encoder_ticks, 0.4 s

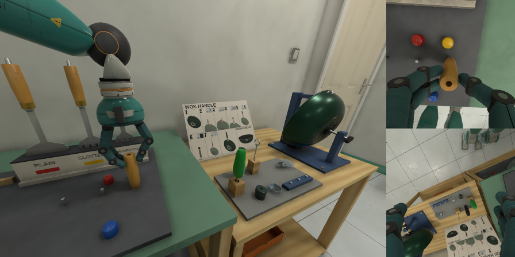R joints 120 90 -64 110 127 -116 -33, 329 -296 454, -1 0 -100, 0 100 0, 126, tips 0 -75 146, 12 74 147, -12 74 147. L joints 98 55 -93 100 -86 70 -5, 473 153 103, 0 0 -100, 37 -93 0, 21, tips 0 19 145, 12 -19 146, -12 -19 147. Torso joints 470. Base. Camera 201 0 281, 94 0 -35, 0 -100 0
3419,3076,1319,3295,3490,733,1667,126,0,-75,146,12,74,147,-12,74,147,3165,2675,990,3182,1075,2850,1993,21,0,19,145,12,-19,146,-12,-19,147,470,0,0,2048

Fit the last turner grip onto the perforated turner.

3419,3076,1319,3295,3490,733,1667,126,0,-75,146,12,74,147,-12,74,147,3164,2675,989,3182,1075,2850,1993,2,0,-2,136,12,-2,140,-12,-1,140,470,0,0,2048
